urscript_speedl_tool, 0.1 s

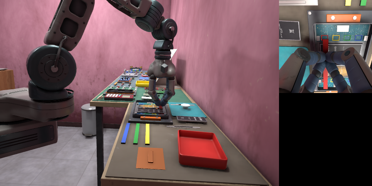R 85 183 703, 0 100 0, -67 0 74, 4, tips 0 -11 157, 12 0 156, 0 12 156, -11 0 157. Base. Camera 240, 1 21 98, 100 -3 0

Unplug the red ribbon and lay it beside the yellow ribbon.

speedl(in_tool([0.012, -0.002, -0.009, 0.00, 0.00, 0.00]), a=5)
rq_move(255)
set_thumb([0.000, 0.000, 0.000])
set_index([0.000, 0.000, 0.000])
set_middle([0.000, 0.000, 0.000])
set_ring([0.000, 0.000, 0.000])
set_base([0.000, 0.000, 0.00])
